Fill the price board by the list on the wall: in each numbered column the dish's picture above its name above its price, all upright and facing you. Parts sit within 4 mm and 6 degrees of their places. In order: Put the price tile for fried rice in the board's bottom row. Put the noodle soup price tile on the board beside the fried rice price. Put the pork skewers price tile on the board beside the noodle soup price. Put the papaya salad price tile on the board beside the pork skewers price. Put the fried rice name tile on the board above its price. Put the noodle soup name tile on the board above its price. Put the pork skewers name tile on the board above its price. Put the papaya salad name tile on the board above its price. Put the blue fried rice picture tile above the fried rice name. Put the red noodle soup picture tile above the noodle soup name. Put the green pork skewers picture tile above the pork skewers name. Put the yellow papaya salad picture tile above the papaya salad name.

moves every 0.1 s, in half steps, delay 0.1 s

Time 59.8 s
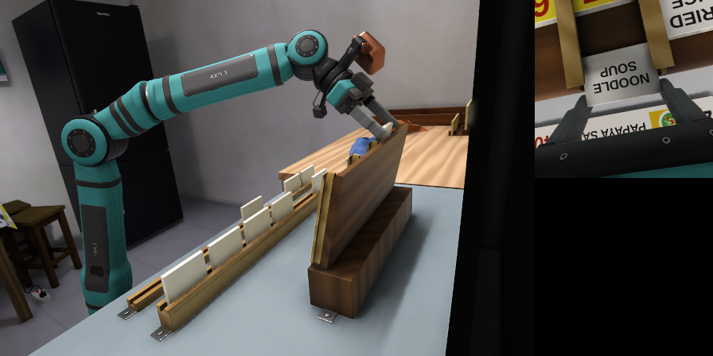C517 R558528406558569458558500581086

R498498499
hold
R498498499500500500510
hold
R498496499
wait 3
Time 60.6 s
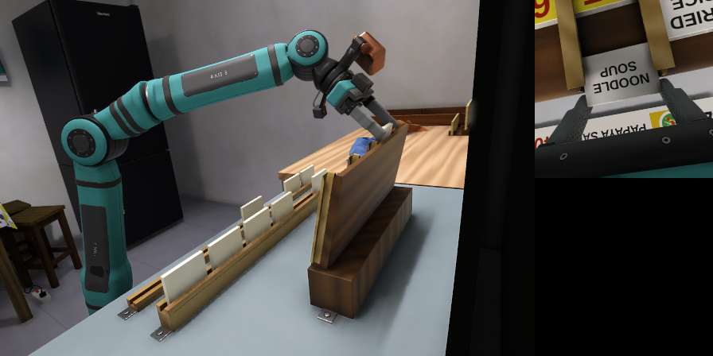C517 R558529406558570458558500581092

hold
R494494501
R491492504
R480486511
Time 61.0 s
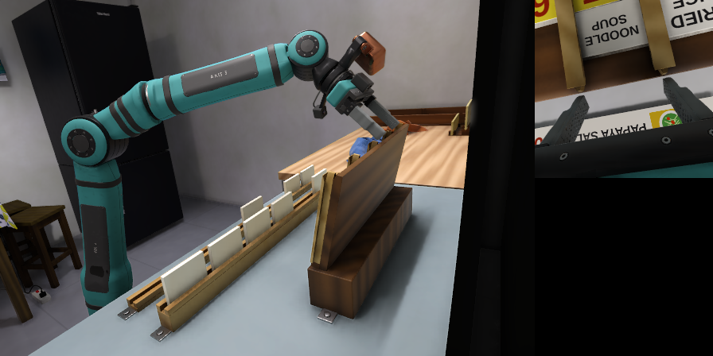C517 R558529406558569458558500581096

R461482516
R426482518500500498500
R392490514499500496500
R366504500499500494500
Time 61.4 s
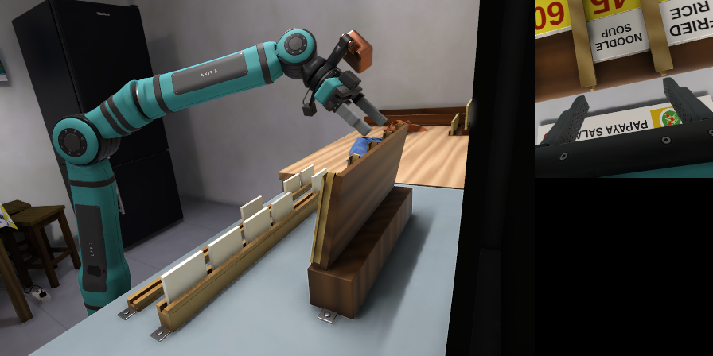C517 R550527409559569458558500581096

R354518483497502495500
R354530468494502493500
R356538460494500493500
R357544455496500493500
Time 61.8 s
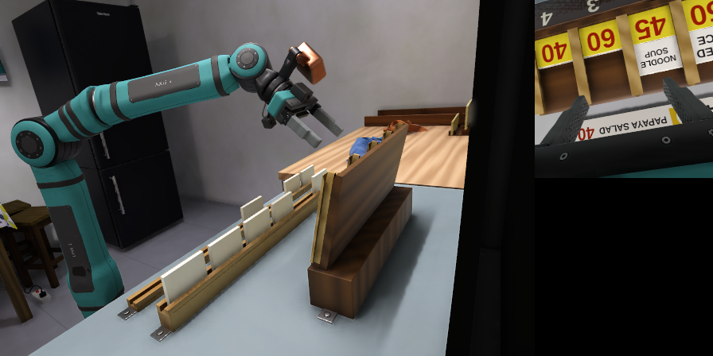C517 R525530406561565456559500581096

R358548451496500493500
R362550450496500493500
R365554447494500493500
R368560448495502495500
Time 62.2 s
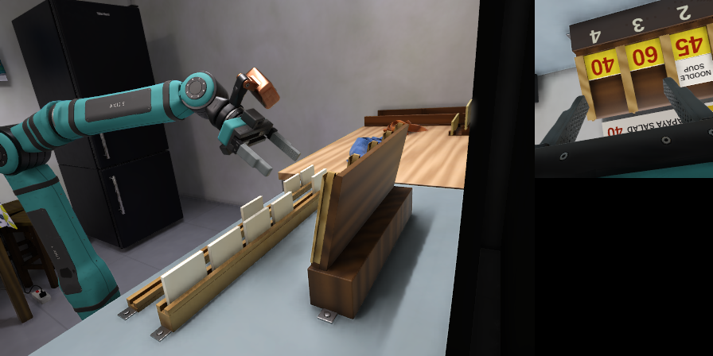C517 R501539398565561454558499581096

R374566449495502495500
R388568458
R407566467
R436556481
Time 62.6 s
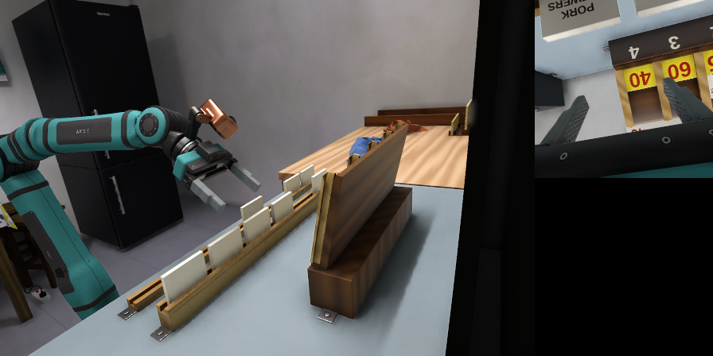C517 R479551389567557453558499581096

R459544492
R479528499
hold
hold
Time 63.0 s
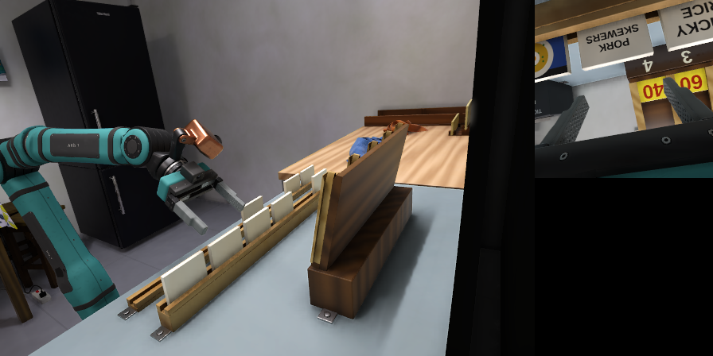C517 R472558387566558452558500581096

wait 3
R500498502
R501498504
hold
R500498502
